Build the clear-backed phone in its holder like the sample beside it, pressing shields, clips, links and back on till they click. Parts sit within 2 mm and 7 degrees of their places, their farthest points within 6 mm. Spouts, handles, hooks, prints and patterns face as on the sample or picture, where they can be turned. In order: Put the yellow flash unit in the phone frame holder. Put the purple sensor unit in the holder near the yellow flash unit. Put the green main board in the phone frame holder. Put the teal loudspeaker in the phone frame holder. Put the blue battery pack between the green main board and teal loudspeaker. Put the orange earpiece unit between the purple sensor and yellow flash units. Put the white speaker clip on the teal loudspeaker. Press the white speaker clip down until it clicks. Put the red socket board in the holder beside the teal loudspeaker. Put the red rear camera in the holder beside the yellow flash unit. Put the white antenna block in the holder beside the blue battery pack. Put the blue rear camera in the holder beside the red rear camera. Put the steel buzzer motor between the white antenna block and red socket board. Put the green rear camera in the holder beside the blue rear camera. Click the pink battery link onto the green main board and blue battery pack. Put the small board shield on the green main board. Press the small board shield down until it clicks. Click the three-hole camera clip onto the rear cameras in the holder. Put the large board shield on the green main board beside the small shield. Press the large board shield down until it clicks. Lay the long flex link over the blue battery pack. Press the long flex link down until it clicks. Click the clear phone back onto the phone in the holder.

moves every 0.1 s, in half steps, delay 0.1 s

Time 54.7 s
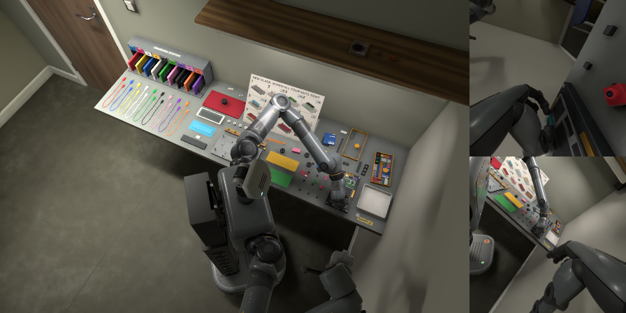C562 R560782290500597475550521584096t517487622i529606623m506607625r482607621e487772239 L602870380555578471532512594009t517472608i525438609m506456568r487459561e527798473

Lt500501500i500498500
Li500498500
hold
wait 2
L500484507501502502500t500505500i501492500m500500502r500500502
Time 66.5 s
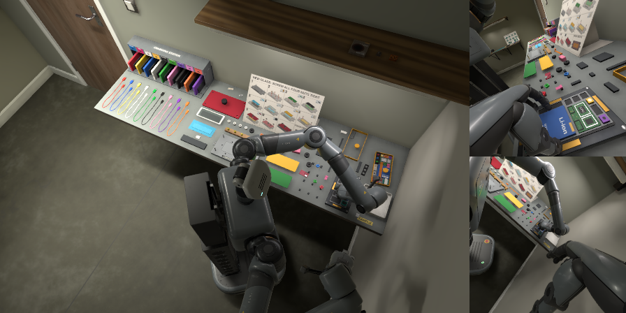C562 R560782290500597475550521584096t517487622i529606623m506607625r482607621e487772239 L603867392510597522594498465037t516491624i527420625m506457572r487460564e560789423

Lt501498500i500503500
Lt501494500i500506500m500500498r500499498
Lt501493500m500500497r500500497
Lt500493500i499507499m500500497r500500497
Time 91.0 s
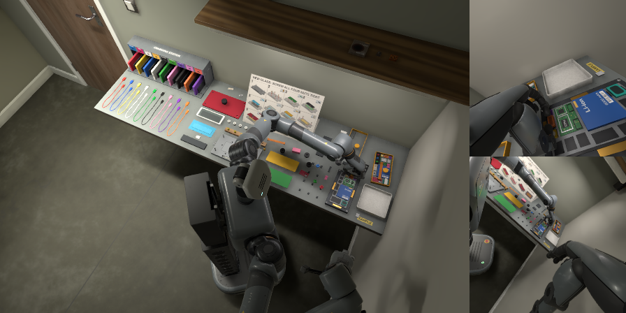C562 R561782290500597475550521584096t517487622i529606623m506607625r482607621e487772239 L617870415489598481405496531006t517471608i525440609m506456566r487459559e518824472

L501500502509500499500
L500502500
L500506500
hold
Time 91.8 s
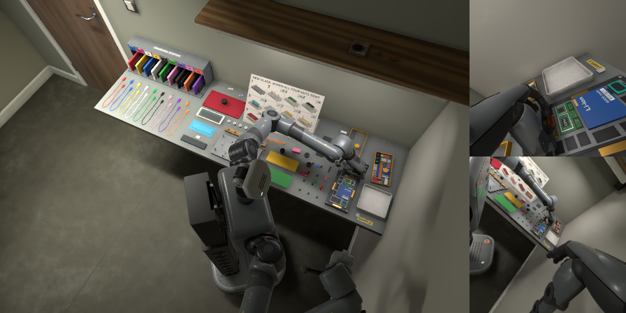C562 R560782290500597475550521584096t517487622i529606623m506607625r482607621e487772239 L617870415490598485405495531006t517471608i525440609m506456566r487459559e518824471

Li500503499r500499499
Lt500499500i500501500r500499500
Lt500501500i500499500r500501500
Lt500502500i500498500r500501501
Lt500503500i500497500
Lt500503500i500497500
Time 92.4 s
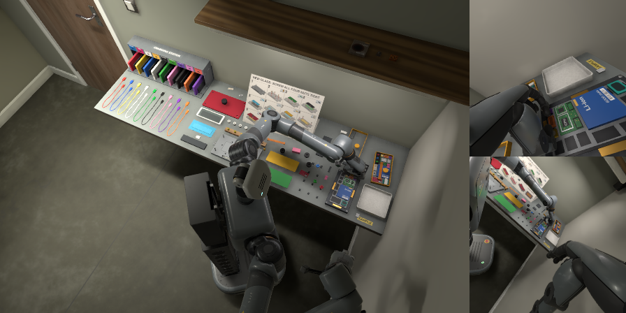C562 R560782290500597475550521584096t517487622i529606623m506607625r482607621e487772239 L617870415490598485405495531008t517472607i525440608m506456566r487459559e518824471

hold
Li500498501
Lt500501500i500498501
hold
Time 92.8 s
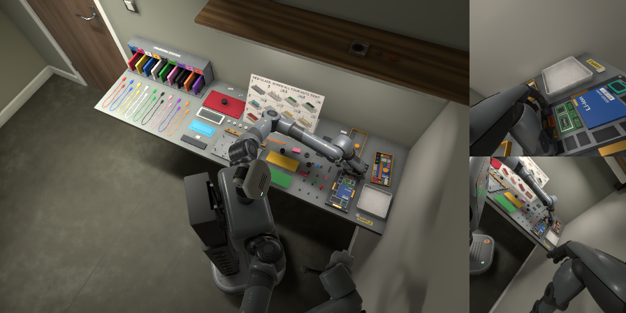C562 R560782290500597475550521584096t517487622i529606623m506607625r482607621e487772239 L617870415490598485405495531011t517474607i525438608m506456566r487459559e518824471

Li500498501
L501500502t500503500i501493501m500500501r500500501
L502488506t500504500i501490501m500500505r500501504
L505478516502500499500t500502500i501490501m500500506r500501505
L514476539505502496500i500496500m500500506r500501505
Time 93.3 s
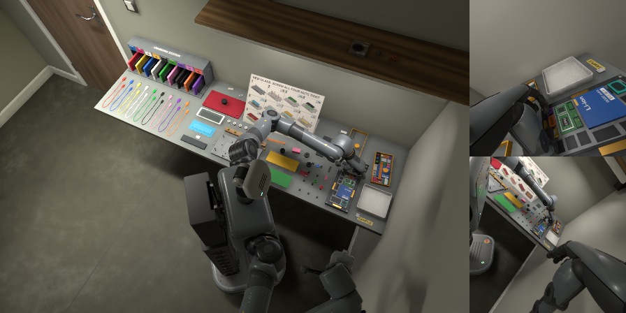C562 R560782290500597475550521584096t517487622i529606623m506607625r482607621e487772239 L617870415490598485405495531017t517477607i526432609m506456567r487459560e518824472

L521480564506504495500i500501500m500500504r500500504
L528488583508504494500i500503499m500500503
L532496595508504494500i500503500
L534500599510504493500t500499500
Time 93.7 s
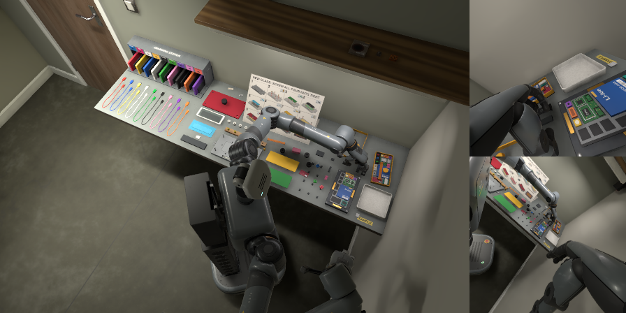C562 R560782290500597475550521584096t517487622i529606623m506607625r482607621e487772239 L621866428493599490406497533019t517478607i526429609m506456574r487460566e518820474

L533500600510504493500
L531500594510504493500
L528500583508504494500
L519502560506502495500
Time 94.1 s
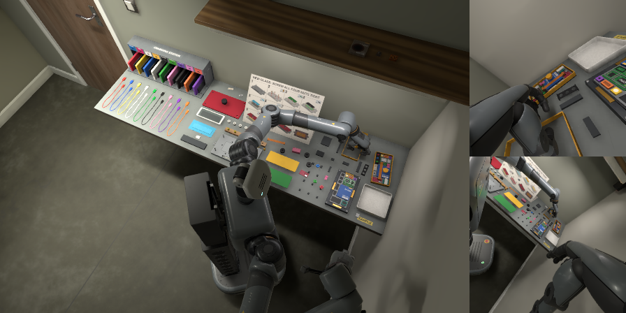C562 R561782290500597475550521584096t517487622i529606623m506607625r482607621e487772239 L628866449498600496407499536017t517477607i526431609m506456575r487460566e519817474

L511506536
L505510516
L501508504502500499500
L500506500
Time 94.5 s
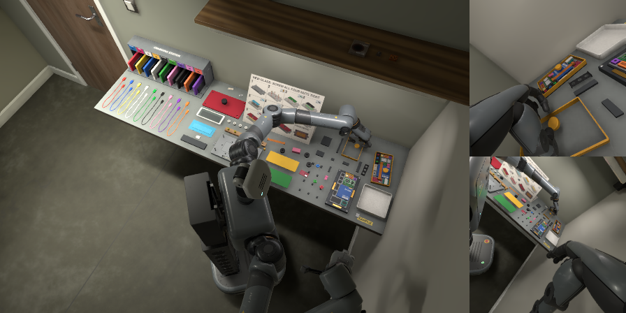C562 R561782290500597475550521584096t517487622i529606623m506607625r482607621e487772239 L631867459500600499407500537017t517477607i526431609m506456575r487460566e520817473

L500502500
hold
hold
L499506498
L499512498
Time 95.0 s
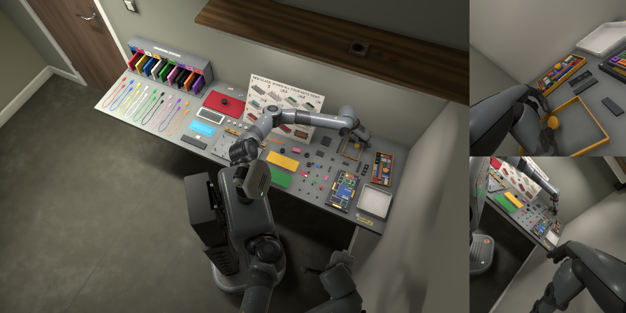C562 R561782290500597475550521584096t517487622i529606623m506607625r482607621e487772239 L631868459500600500407500537017t517477607i526431609m506456575r487460566e520818473

L500514497
L502510499
L500506500
L498504501
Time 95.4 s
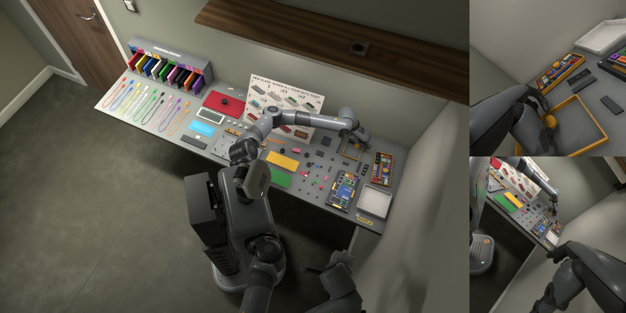C562 R561782290500597475550521584096t517487622i529606623m506607625r482607621e487772239 L631870458500600500407500537017t517477607i526431609m506456575r487460566e520819473

hold
hold
hold
Lt500496501i499505500
hold
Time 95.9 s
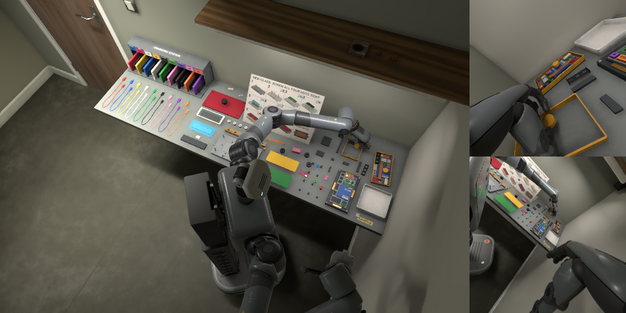C562 R561782290500597475550521584096t517487622i529606623m506607625r482607621e487772239 L631871458500600500407500537017t517477607i526431609m506456575r487460566e520819473

Lt500496500i499505500
Li499505500
Lt500498500i499505500
Lt500498500i500501500
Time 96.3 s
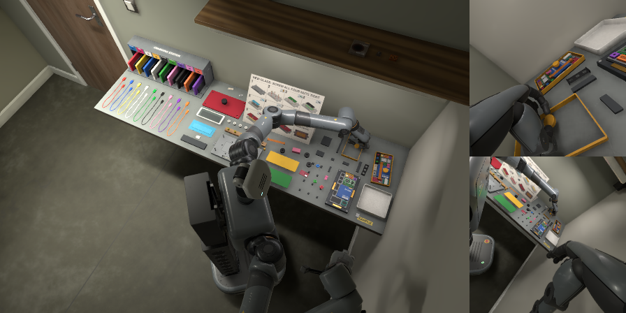C562 R561782290500597475550521584096t517487622i529606623m506607625r482607621e487772239 L631871458500600500407500537009t517473608i525437609m506456575r487460566e520819473

L500500500t501500499i500502498
Lt501498498i500504497m500500498r500500498
Lm500500497r500500497
Lt501496499m500500497
Lt500497499i499505499m500500497r500500497
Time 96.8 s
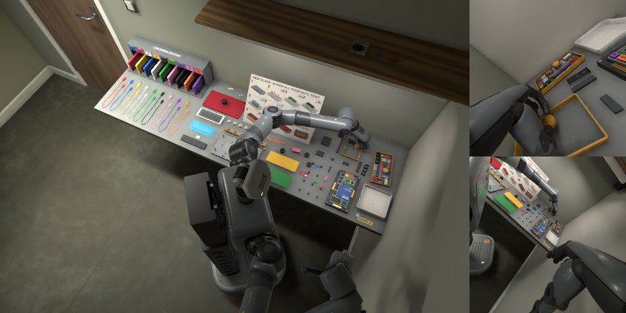C562 R561782290500597475550521584096t517487622i529606623m506607625r482607621e487772239 L631871458500600500407500537009t517473607i525438609m506456573r487460565e520819473

Lt500498499i500504499m500500497r500500497
Lm500500497
L502498499r500499498
L500496497500502500500r500499499
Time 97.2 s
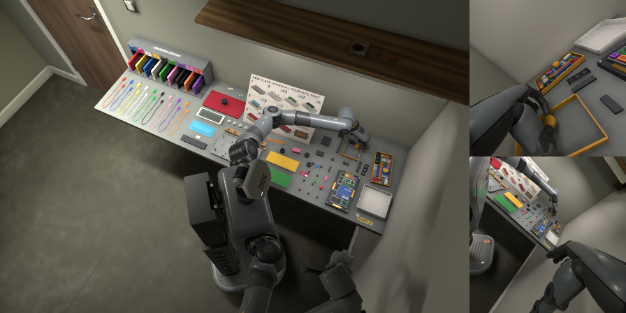C562 R560782290500597475550521584096t517487622i529606623m506607625r482607621e487772239 L631871458500600500407500537009t517472608i525438609m506456569r487460561e520819473

L503494493500508500500
L506494488500514500500
L508496484500518500500
L510500483500520500500
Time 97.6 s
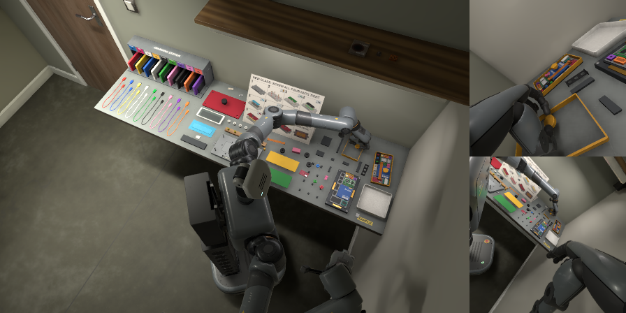C562 R560782290500597475550521584096t517487622i529606623m506607625r482607621e487772239 L632870457500600500409500542009t517472608i525438609m506456568r487459560e522818472

L508502487500518500500
L504504492500510500500
L501506494500504500500
hold
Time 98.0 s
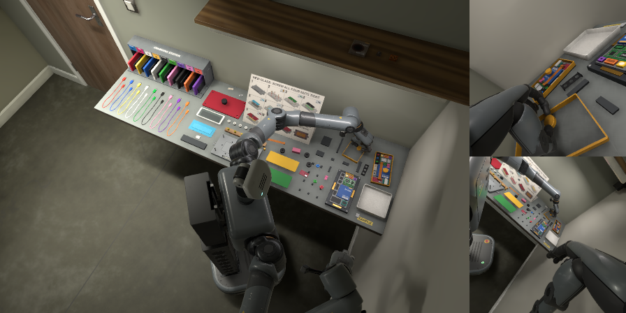C562 R561782290500597475550521584096t517487622i529606623m506607625r482607621e487772239 L634870454500600500415500553009t517472608i525438609m506456568r487459560e525819470

L500500500
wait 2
Lt500499499i500502499
Lt501500500i500501500
Lt500501500i500499500
Lt500502500i500498500
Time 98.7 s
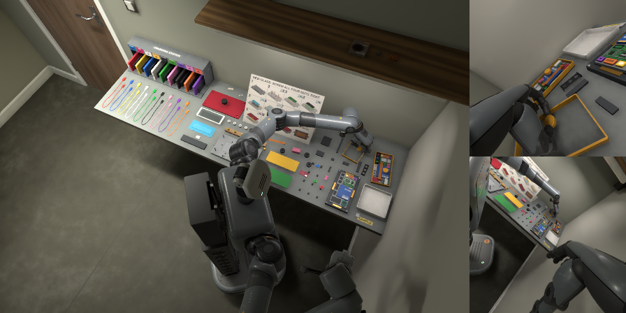C562 R560782290500597475550521584096t517487622i529606623m506607625r482607621e487772239 L634871454500600500415500553009t517473608i525438609m506456568r487459560e525819469

Lt499503501i500497500
Lt500502500i500495500m500500502r500500502
Lt500500499i500497500m500500504r500501504
Lm500500505r500501505
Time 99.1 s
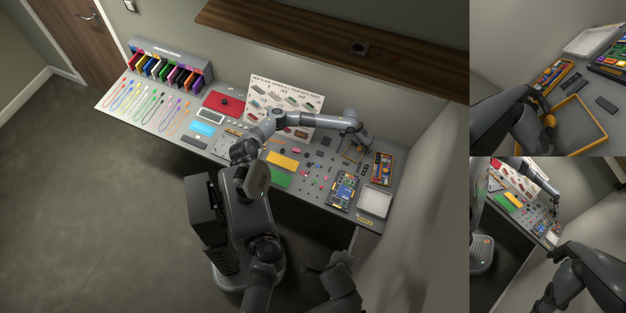C562 R561782290500597475550521584096t517487622i529606623m506607625r482607621e487772239 L634871454500600500415500553014t517475608i526434609m506456569r487459561e525819469

Lt500499500m500500504
Lr500500503
hold
Lm500500501
hold
L499492498501502502500t500505500i500495499
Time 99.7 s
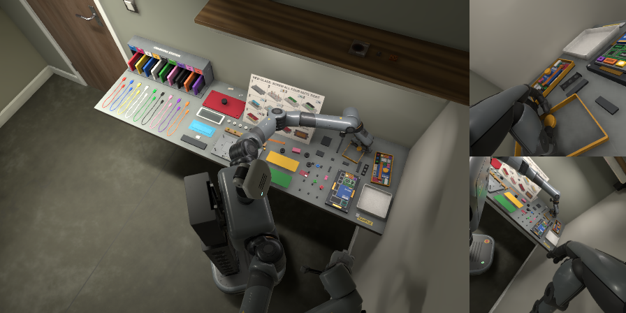C562 R561782290500597475550521584096t517487622i529606623m506607625r482607621e487772239 L634871454500600500415500553013t517474608i526433609m506456574r487460567e525819469

L499480496501506502500t500507501i501493500
L496472488501516504500
L494470477501530509500t500503500
L491472467502546513500
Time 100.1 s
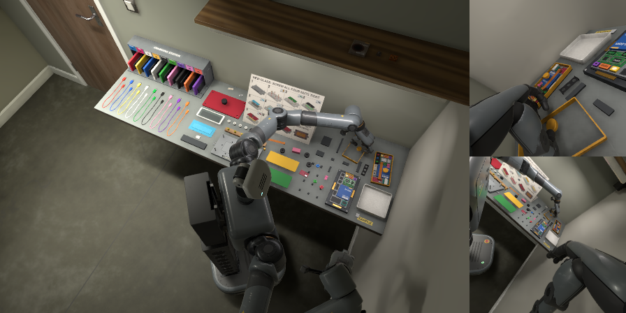C562 R560782290500597475550521584096t517487622i529606623m506607625r482607621e487772239 L633866452497600501420498560023t517481609i526427609m506456575r487460567e527817469

L489476464505556516500
L486478461506560515500
L487478462506560515500
L485480466508560514500
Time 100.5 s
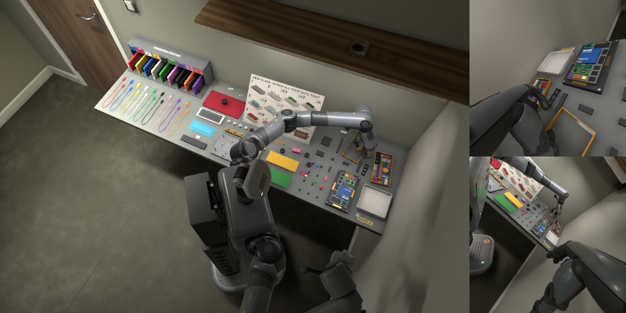C562 R561782290500597475550521584096t517487622i529606623m506607625r482607621e487772239 L630861444489599507452488587023t517481608i526426609m506456575r487460567e537813463

L484482472509560513500
L486484478509562513500
L487486482510560510500
L486490488509560509500
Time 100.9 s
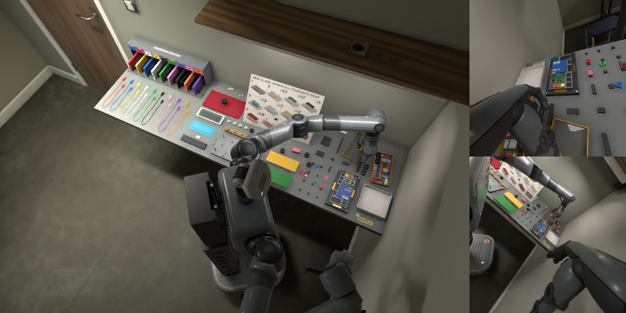C562 R560782290500597475550521584096t517487622i529606623m506607625r482607621e487772239 L627857439486597519497480598023t517481608i526426609m506456575r487460567e548807451

L484492499509560509500
L485494506507560510500
L487498512507558510500
L487502519506558508500
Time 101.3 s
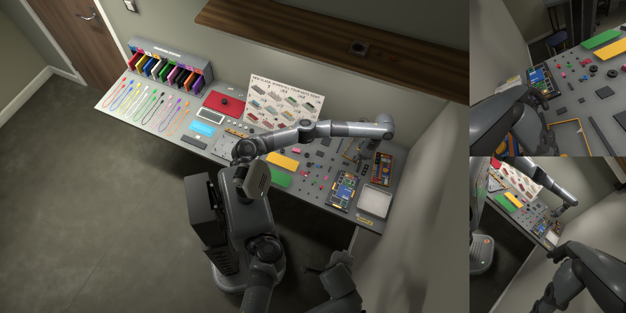C562 R560782290500597475550521584096t517487622i529606623m506607625r482607621e487772239 L624856440491595530540476588023t517481608i526426609m506456575r487460567e554803441

L488504528506558508500
L488506538506558508500
L489510543504558509500e500496497
L489514550505558511500e496494508
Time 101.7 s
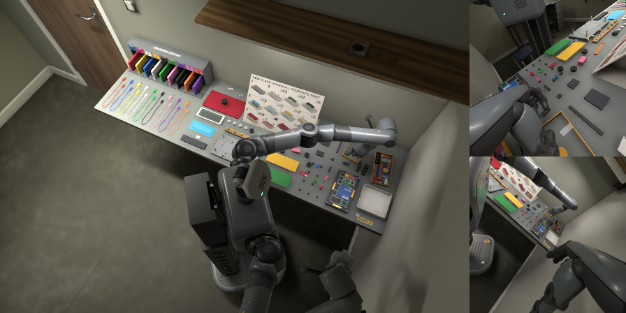C562 R561782290500597475550521584096t517487622i529606623m506607625r482607621e487772239 L622857446500594535575477562023t517481608i526426609m506456575r487460567e556802435

L489514557505556511500e494496519
L490516561505556511500
L491520566507556513500e486502532
L490522571508554511500e482498540
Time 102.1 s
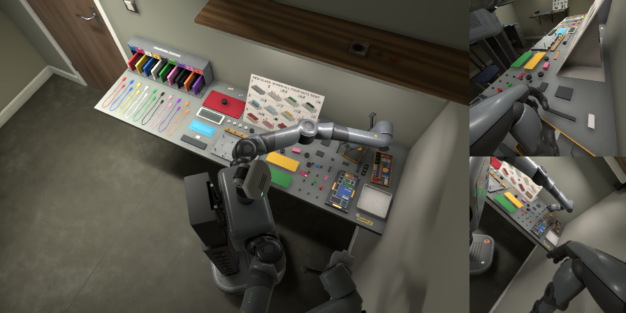C562 R561782290500597475550521584096t517487622i529606623m506607625r482607621e487772239 L620860459508592537595482524023t517481608i526426609m506456575r487460567e555802439

L491522576508554511500e478498545
L491530573510552510500
L491544566509546509500
L495542551507534507500
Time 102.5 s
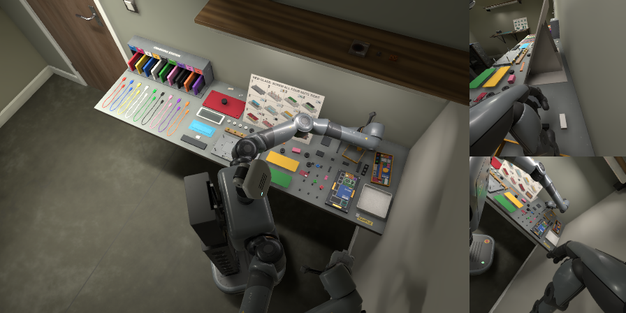C562 R560782290500597475550521584096t517487622i529606623m506607625r482607621e487772239 L618866475515591539598490485023t517481608i526426609m506456575r487460567e551802448

L498530528505520504500
L500516510503508500500
L500506503502502499500
hold
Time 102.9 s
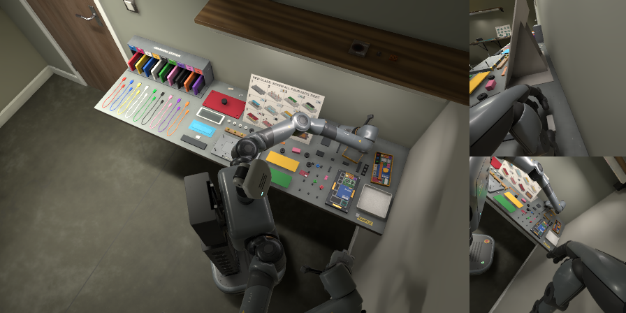C562 R561782290500597475550521584096t517487622i529606623m506607625r482607621e487772239 L618872480518590539596493472023t517481608i526426609m506456575r487460567e548804452

hold
hold
L500504500
L500508500
L498510501
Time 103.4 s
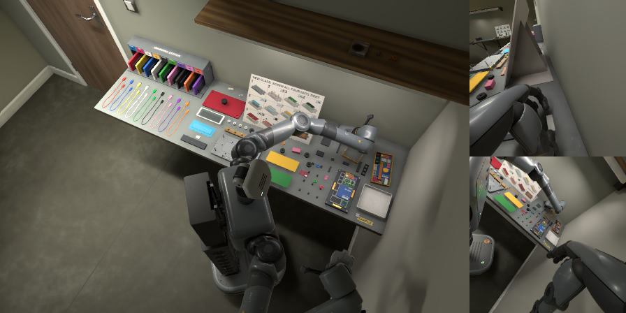C562 R561782290500597475550521584096t517487622i529606623m506607625r482607621e487772239 L618872480518590539596493472023t517481608i526426609m506456575r487460567e548805452

L498508501
L500506500
hold
L500502500
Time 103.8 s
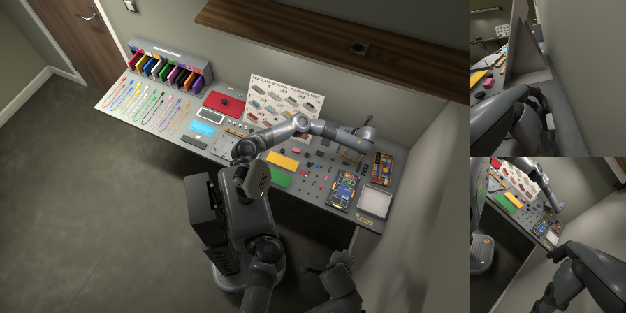C562 R561782290500597475550521584096t517487622i529606623m506607625r482607621e487772239 L618874481518590539596493472023t517481608i526426609m506456575r487460567e548806451

hold
hold
hold
Lt500495500i499505500
hold
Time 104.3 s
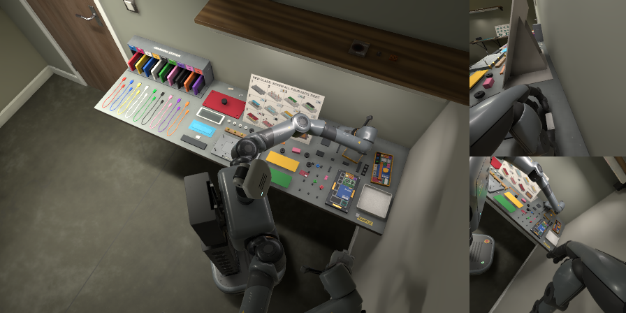C562 R561782290500597475550521584096t517487622i529606623m506607625r482607621e487772239 L618875481518590539596493472023t517481608i526426609m506456575r487460567e548806451

Li499505499
Li499506499
Lt500499500
Lt500498499i499505500
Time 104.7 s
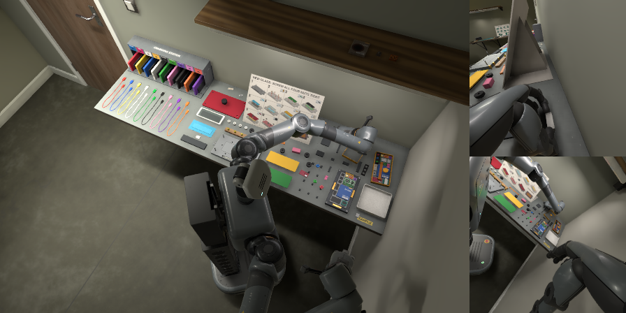C562 R561782290500597475550521584096t517487622i529606623m506607625r482607621e487772239 L618875481518590539596493472015t517476608i526434609m506456575r487460567e548806451

Lt501500499i500501499
Lt501497498i500502498m500500497r500500497
hold
Lt500497499i500504499m500500497r500500497
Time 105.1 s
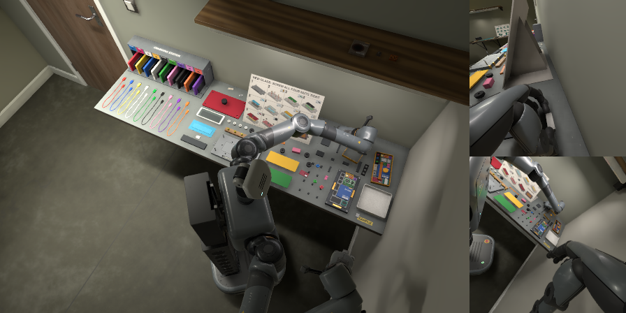C562 R561782290500597475550521584096t517487622i529606623m506607625r482607621e487772239 L618875481518590539596493472015t517476608i526434609m506456573r487460565e548806451

Lt500499500m500500497r500500497
Lm500500497
Lr500499498
L500492497500498500500
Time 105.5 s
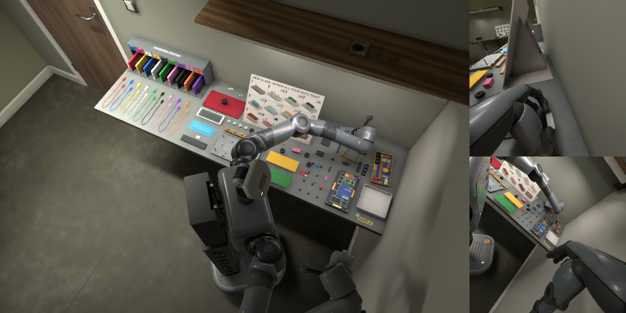C562 R560782290500597475550521584096t517487622i529606623m506607625r482607621e487772239 L618874480518590539596493472014t517476608i526434609m506456569r487460562e548806451

L499478491500496500500
L496458474500488500500
L491442447500476500500e513456491
L490448421500466500500e522448472
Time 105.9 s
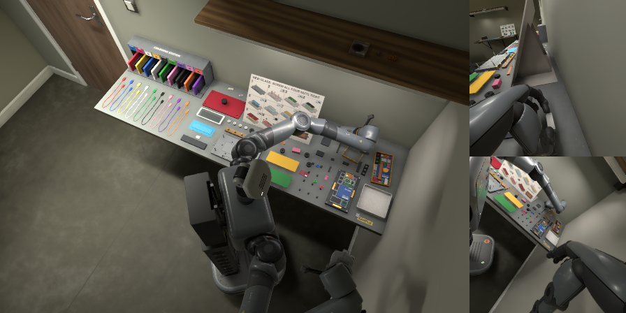C562 R561782290500597475550521584096t517487622i529606623m506607625r482607621e487772239 L617868476516590540597493478014t517476608i526434609m506456569r487459561e548804452

L488470405500460500500e528462457
L486490396500456503500t500498499e529482444
L487500393500454503500m500500499e527488438
L486500396500452500500t500497498i500505498m500500498r500500499e524494445
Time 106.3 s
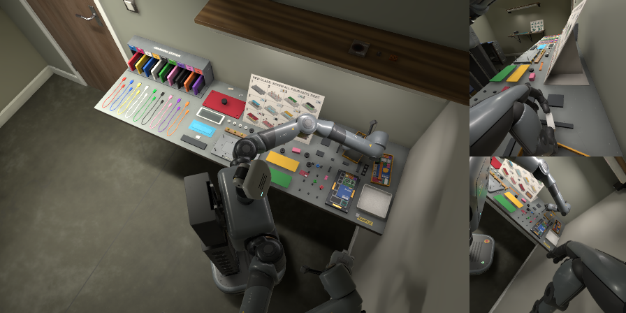C562 R561782290500597475550521584096t517487622i529606623m506607625r482607621e487772239 L614863456503590544600493507014t517476608i526434609m506456569r487459561e554796444

L486500396500452500500r500499498e516498451
L485500395498454501500m500499498e513500456
L487500393498454501500r500499498e509502464
L486502396497454500500e508506474
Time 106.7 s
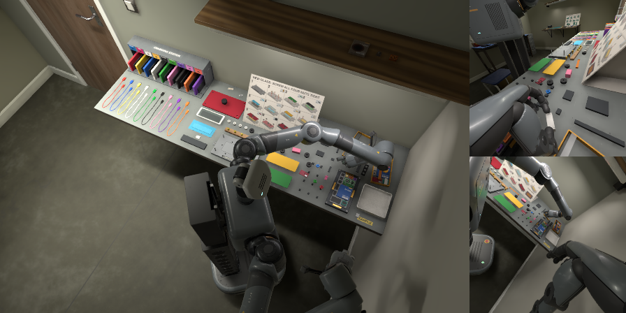C562 R561782290500597475550521584096t517487622i529606623m506607625r482607621e487772239 L611862434488590543591493540015t517476608i526434609m506456567r487458559e558794433

L486502396497454500500e506500481
L486500399500454500500
L485502395500454500500
L486502396497454500500
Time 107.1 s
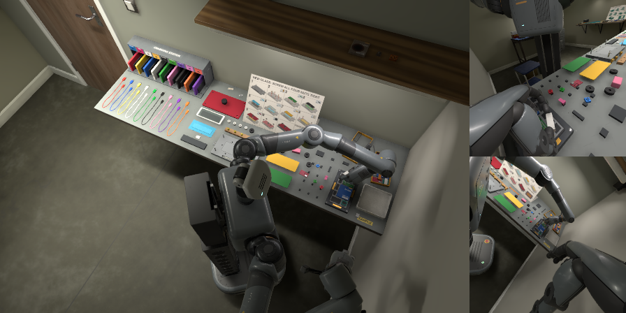C562 R561782290500597475550521584096t517487622i529606623m506607625r482607621e487773239 L607863411475590537573493568015t517476608i526434609m506455566r487457558e559795428

L486502396497454500500
L486500402499454498500
L486500406499456498500
L490506425497466500500
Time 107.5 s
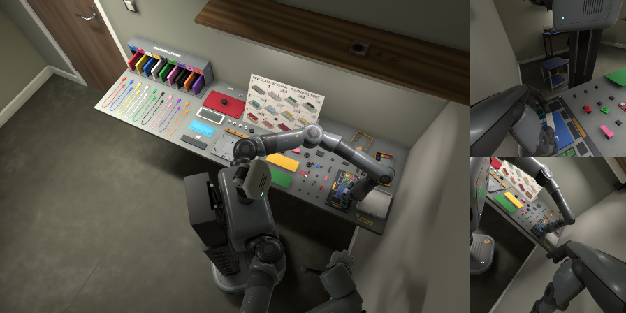C562 R561782290500597475550521584096t517487622i529606623m506607625r482607621e487773239 L604863389465590527547492588015t517476608i526434609m506455566r487457558e559794429

L494516450498478501500
L496520474500486500500e502504496
L497520490499494498500t501498499i500504498
L499512498t501499499m500501501r500501501
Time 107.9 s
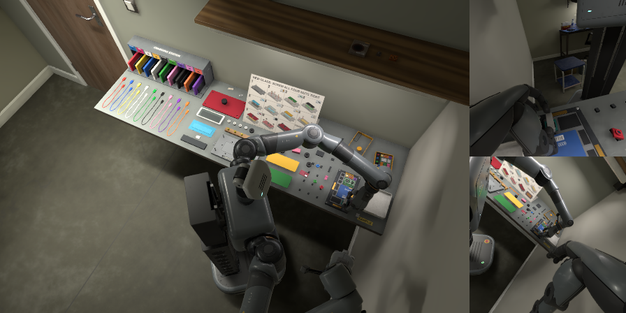C562 R561782290500597475550521584096t517487622i529606623m506607625r482607621e487773239 L603866379461590521533493594015t517476608i526434609m506455566r487457558e559795430

Lr500501502
Lt500499499m500501502
Lr500500502
hold
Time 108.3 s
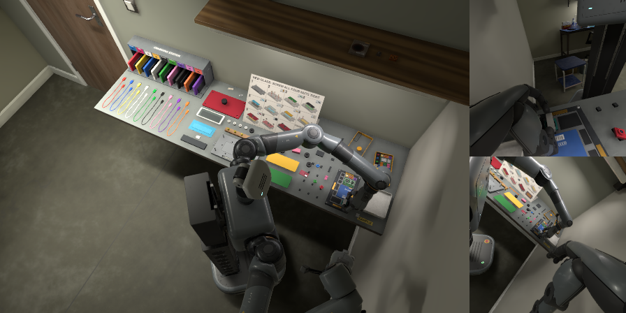C562 R561782290500597475550521584096t517487622i529606623m506607625r482607621e487773239 L603867379461590520533493594014t517476608i526434609m506456568r487458560e559795430

L501504502
L501508502500502497500
L502510499
L502508499502502499500
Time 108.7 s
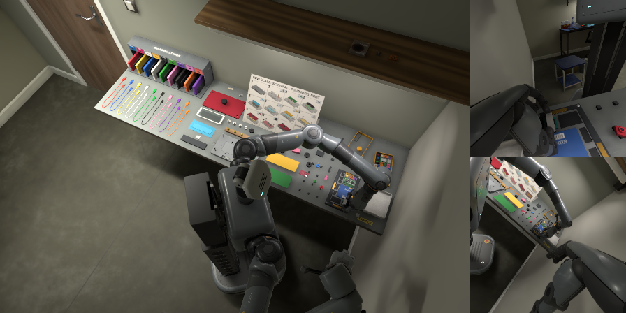C562 R561782290500597475550521584096t517487622i529606623m506607625r482607621e487773239 L603868379462590521534492594014t517476608i526434609m506456568r487458561e559796430

L500506500
L500504500
hold
hold
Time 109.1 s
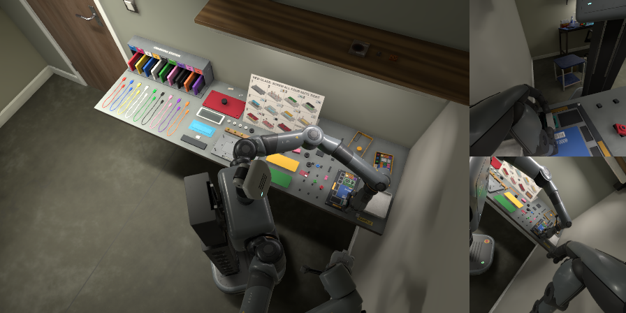C562 R560782290500597475550521584096t517487622i529606623m506607625r482607621e487773239 L603869379463590522534492594014t517476608i526434609m506456568r487458561e559797429

L500504500t500496499i499506498
L500506500t501494498i500508497m500499499r500500498
L500510500t501492497i499509496m500500498
L498516501t501490497i499511495m500500497r500499497
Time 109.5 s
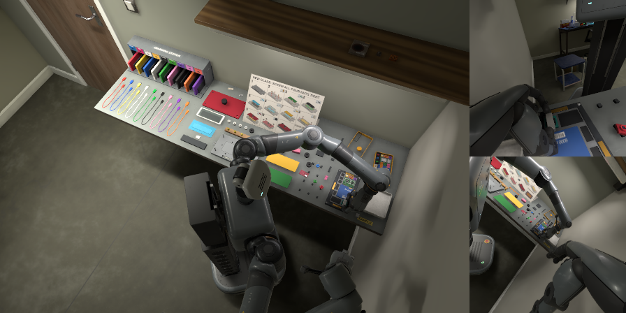C562 R560782290501597475550521584096t517487622i529606623m506607625r482607621e487773239 L603869379463590522534492594015t517476608i526434609m506456568r487458560e559797429

L498522501t501489496i499512494m500500497
L498524501t501488496i499514494r500499498
L497524502t501487496i499515493m500499498
Lt501486496
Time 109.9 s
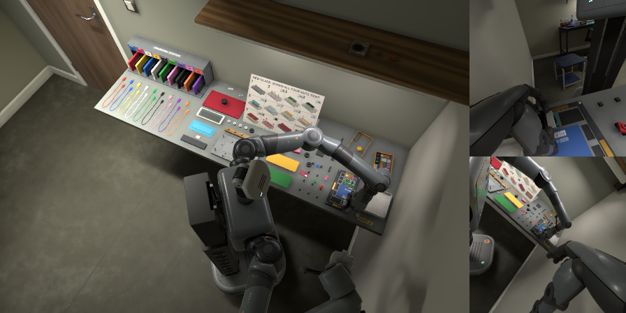C562 R560782290501597475550521584096t517487622i529606623m506607625r482607621e487773239 L603870379463590522534491594015t518476607i526433609m506456564r486457557e559798428

L497516502
L496508501
L496502501
L496498501
